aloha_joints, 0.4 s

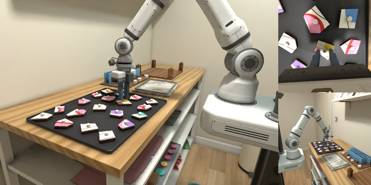R joints -22 32 113 1 35 33, 513 182 925, 0 1 -100, -21 -98 -1, 26. Torso joints 538. Base. Camera 107 847 1200, 42 -85 -31, -89 -45 4
[-0.379, 0.555, 1.970, 0.009, 0.615, 0.582, 0.23, 0.538, 0.000, 0.000, 0.000]

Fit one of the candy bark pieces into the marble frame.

[-0.379, 0.579, 1.975, 0.010, 0.585, 0.582, 0.23, 0.538, 0.000, 0.000, 0.000]
